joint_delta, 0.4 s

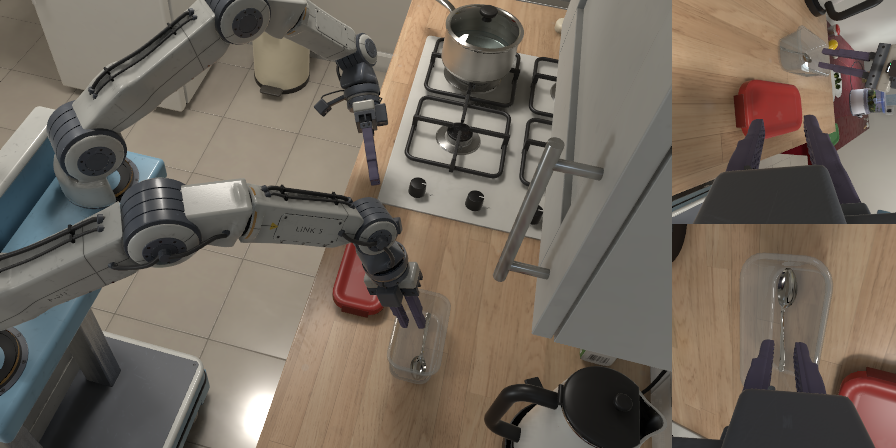R joints -30 58 56 -15 47 128, 872 105 81, 38 0 -93, -93 0 -38, 18. L joints 45 53 80 56 82 -59, 743 360 127, 38 -78 -49, 1 -53 85, 36. Torso joints 761. Camera 855 -478 1056, -13 60 -79, 96 26 4

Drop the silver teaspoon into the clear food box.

R486402558504545502500
